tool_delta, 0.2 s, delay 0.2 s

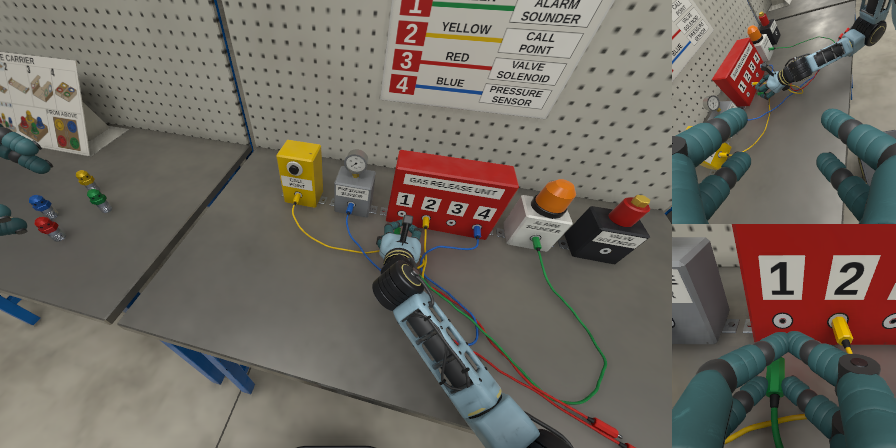R 159 527 451, 23 38 90, 97 0 -24, 0, tips 19 -2 131, 19 7 133, -19 5 131, -19 -19 131. L -306 178 208, 87 46 18, 1 36 -93, 51, tips 19 33 131, 19 -33 131, -19 -33 131, -19 33 131. Base. Head 0 48. Camera 1457, 0 74 67, 100 0 0

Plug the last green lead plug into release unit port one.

R496497507499502500500t500523484i500464473m500468477r500536480 L501500500500500500501t500500500i500500500m500500500r500500500 B500500500
